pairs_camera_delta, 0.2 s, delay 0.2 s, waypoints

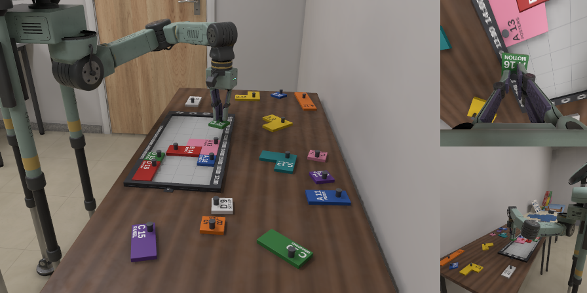R 4 -102 1183, 0 90 44, -90 -20 39, 12. Base. Camera 517, 1 -90 -44

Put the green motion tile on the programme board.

position x=-14 y=+41 z=-82 rotation rx=+0.0 ry=+24.3 rz=+12.1 grip=-12 | base forward=+0 left=+0 turn_left=+0.0
